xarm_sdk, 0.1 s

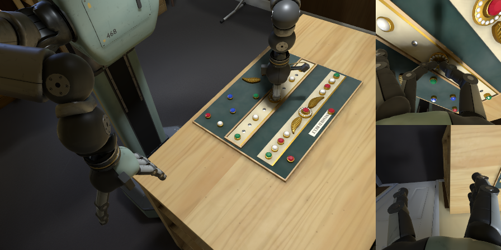R 511 -328 262, 0 0 -100, 0 100 0, 126, tips 0 -75 145, 23 74 147, 0 74 147, -23 74 147. L 492 279 40, 0 0 -100, 58 -81 0, 3, tips 0 11 142, 23 -98 133, 0 -10 144, -23 -97 133. Base. Camera 849 -377 822, -51 36 -78, 71 69 -15
right.set_servo_cartesian([511.5, -327.5, 261.5, 180.0, -0.2, 180.0])
right.set_gripper_position(850)
right.move_thumb(0.0, -75.3, 145.1)
right.move_index(23.0, 73.6, 146.7)
right.move_middle(0.0, 73.6, 146.7)
right.move_ring(-23.0, 73.6, 146.7)
left.set_servo_cartesian([492.2, 279.1, 40.3, 180.0, -0.2, 35.4])
left.set_gripper_position(21)
left.move_thumb(0.0, 11.1, 142.0)
left.move_index(23.0, -97.9, 132.8)
left.move_middle(0.0, -9.6, 144.2)
left.move_ring(-23.0, -97.3, 133.5)
base.move(0.0, 0.0, 0.0)

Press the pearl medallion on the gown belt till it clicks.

right.set_servo_cartesian([511.4, -326.8, 262.5, 179.9, -0.2, 180.0])
left.set_servo_cartesian([488.2, 278.5, 52.9, 180.2, -0.2, 34.7])
left.set_gripper_position(210)
left.move_thumb(0.0, 25.8, 144.8)
left.move_index(23.0, -102.4, 129.3)
left.move_middle(0.0, -23.6, 146.9)
left.move_ring(-23.0, -102.3, 128.9)
base.move(0.2, 0.0, 0.0)
